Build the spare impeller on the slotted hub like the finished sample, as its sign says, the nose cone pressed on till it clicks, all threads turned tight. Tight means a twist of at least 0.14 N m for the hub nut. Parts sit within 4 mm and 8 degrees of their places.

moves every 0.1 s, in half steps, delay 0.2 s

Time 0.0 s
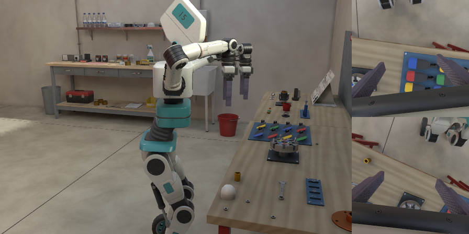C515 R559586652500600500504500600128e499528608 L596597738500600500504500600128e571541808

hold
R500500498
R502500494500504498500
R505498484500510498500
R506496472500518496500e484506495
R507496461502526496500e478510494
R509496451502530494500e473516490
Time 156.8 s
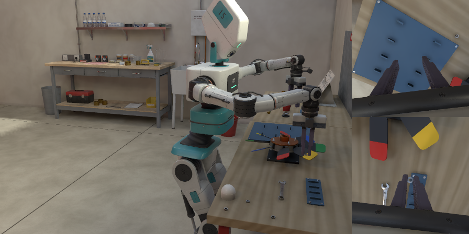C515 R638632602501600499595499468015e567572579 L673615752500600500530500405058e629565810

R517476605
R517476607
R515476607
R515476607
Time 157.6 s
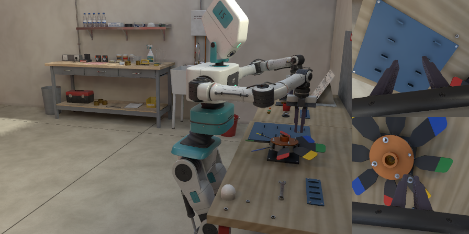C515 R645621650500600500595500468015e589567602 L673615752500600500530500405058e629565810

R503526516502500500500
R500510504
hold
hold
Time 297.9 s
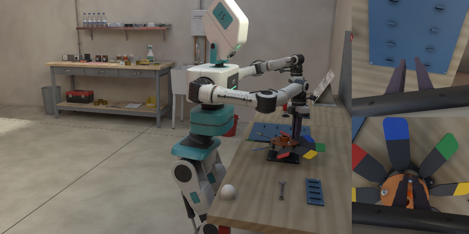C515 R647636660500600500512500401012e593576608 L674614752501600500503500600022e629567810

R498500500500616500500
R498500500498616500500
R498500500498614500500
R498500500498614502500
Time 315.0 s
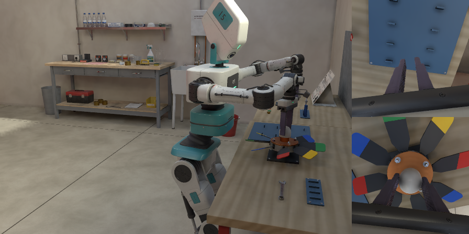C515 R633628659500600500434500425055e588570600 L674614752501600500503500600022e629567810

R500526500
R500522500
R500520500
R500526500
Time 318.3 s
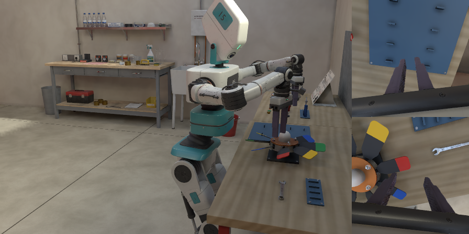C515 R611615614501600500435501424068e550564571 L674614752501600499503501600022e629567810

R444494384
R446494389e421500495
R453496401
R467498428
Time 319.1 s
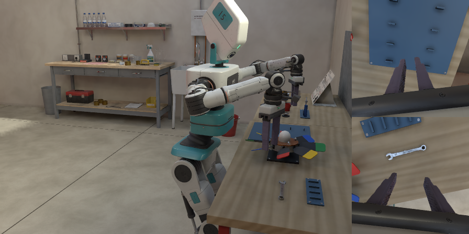C515 R590613571500600500435500424068e518567567 L674614752501600500503500600022e629567810

hold
hold
hold
hold
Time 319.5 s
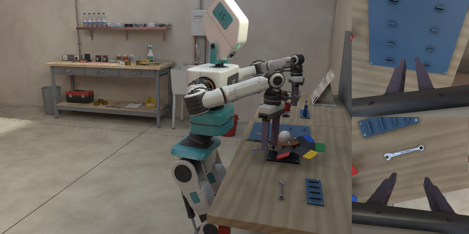C515 R590613571500600500435500424068e518567567 L674614752501600500503500600022e629567810

hold
hold
hold
hold
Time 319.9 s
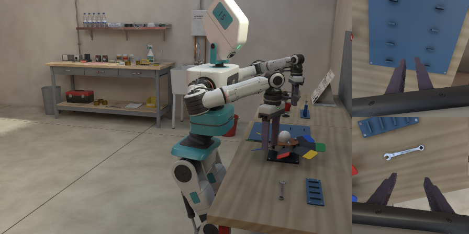C515 R590613571500600500435500424068e518567567 L674614752501600500503500600022e629567810

done
